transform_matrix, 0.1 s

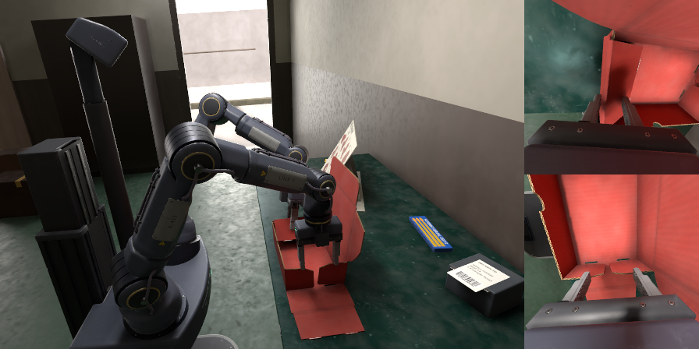R 491 -121 86, 3 1 -100, 100 4 3, 78. L 454 111 69, -13 -18 -97, 7 -98 18, 38. Base. Camera 328 -822 622, 4 93 -37, 100 -7 -6
right matrix: -0.036 0.999 0.027 0.491 0.999 0.035 0.007 -0.121 0.006 0.028 -1.000 0.086; gripper: 0.078
left matrix: 0.989 0.066 -0.134 0.454 0.040 -0.982 -0.185 0.111 -0.144 0.178 -0.974 0.069; gripper: 0.038
base: 0.000 0.000 0.000

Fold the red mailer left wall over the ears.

right matrix: -0.034 0.999 0.006 0.491 0.999 0.034 0.003 -0.123 0.002 0.006 -1.000 0.076
left matrix: 0.958 0.057 -0.280 0.438 0.037 -0.996 -0.078 0.112 -0.283 0.064 -0.957 0.052; gripper: 0.037
